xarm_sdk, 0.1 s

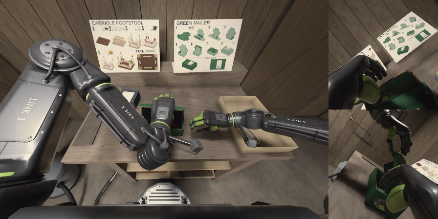R 370 -152 962, 9 57 -82, 12 81 58, 30, tips 15 25 125, 24 69 125, 6 69 126, -10 40 66, -21 39 60. L 398 -23 1075, 66 -9 -74, -74 11 -67, 30, tips 15 -25 124, 21 -70 125, 4 -70 125, -12 -70 122, -27 -72 110. Base. Head 0 49. Camera 100 -3 1410, 66 0 -75, 0 -100 0
right.set_servo_cartesian([370.4, -151.5, 962.4, 144.8, 0.3, 171.1])
right.set_gripper_position(263)
right.move_thumb(15.0, 24.5, 124.7)
right.move_index(23.7, 69.3, 124.9)
right.move_middle(6.1, 69.2, 125.5)
right.move_ring(-9.9, 40.0, 65.9)
right.move_little(-21.5, 39.0, 60.0)
left.set_servo_cartesian([398.3, -23.3, 1074.5, -138.0, 0.1, -98.1])
left.set_gripper_position(264)
left.move_thumb(14.7, -24.9, 124.0)
left.move_index(20.8, -69.7, 125.1)
left.move_middle(4.2, -69.6, 125.2)
left.move_ring(-12.1, -69.8, 121.5)
left.move_little(-27.1, -71.8, 109.5)
base.move(0.0, 0.0, 0.0)
head.move(-0.1, 48.7)

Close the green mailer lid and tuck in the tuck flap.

right.set_servo_cartesian([370.7, -151.5, 962.1, 144.8, 0.3, 171.1])
right.set_gripper_position(267)
right.move_thumb(15.1, 24.3, 125.0)
right.move_index(23.7, 69.5, 124.9)
right.move_middle(6.1, 68.8, 125.0)
right.move_ring(-10.7, 40.1, 66.2)
right.move_little(-21.3, 39.1, 60.1)
left.set_servo_cartesian([411.7, -24.2, 1063.5, -137.6, 0.2, -98.1])
left.set_gripper_position(265)
left.move_thumb(14.5, -24.6, 124.0)
left.move_index(20.7, -69.8, 125.1)
left.move_ring(-12.2, -69.8, 121.6)
left.move_little(-27.0, -71.7, 109.5)
base.move(0.0, -0.1, 0.0)
head.move(0.0, 48.6)
